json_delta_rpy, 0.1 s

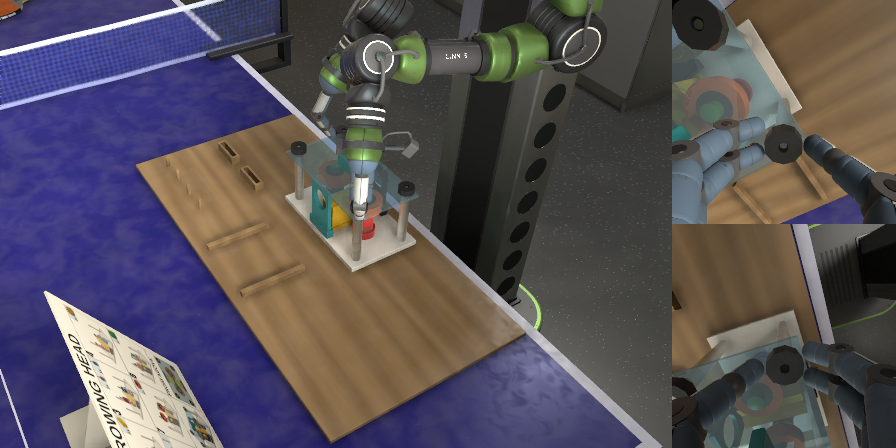R 316 4 147, -1 0 -100, -98 22 1, 30, tips 0 -25 145, 12 23 146, -12 23 146. L 412 204 146, -1 -1 -100, 60 80 -1, 30, tips 0 24 145, 12 -23 146, -12 -22 146. Base. Camera 948 938 901, -42 -62 -66, -84 54 2

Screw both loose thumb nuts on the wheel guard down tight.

{"right": {"position": {"x": 0.2, "y": 0.6, "z": 0.2}, "rotation": {"roll": 0.1, "pitch": 0.2, "yaw": 10.8}, "grip": 0.26}, "left": {"rotation": {"roll": 0.0, "pitch": 0.1, "yaw": 10.7}, "grip": 0.25, "index": {"index_x": 0.0, "index_y": -1.1, "index_z": 0.0}, "middle": {"middle_x": 0.0, "middle_y": -1.1, "middle_z": 0.5}}}
